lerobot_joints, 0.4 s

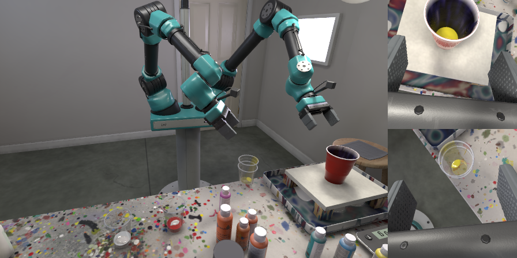R joints -22 45 89 31 25 107, 681 69 244, 29 64 -71, 91 -41 0, 94. L joints 9 30 100 52 -15 112, 702 407 248, 81 15 -57, 18 -98 -1, 94. Camera 1358 -173 571, -90 14 -42, 16 99 -1
{"right_j1.pos": -22.5, "right_j2.pos": 45.1, "right_j3.pos": 88.6, "right_j4.pos": 31.5, "right_j5.pos": 25.0, "right_j6.pos": 107.3, "right_grip.pos": 100, "left_j1.pos": 9.1, "left_j2.pos": 29.7, "left_j3.pos": 99.6, "left_j4.pos": 52.1, "left_j5.pos": -15.1, "left_j6.pos": 112.3, "left_grip.pos": 100}

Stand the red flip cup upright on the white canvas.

{"done": true}
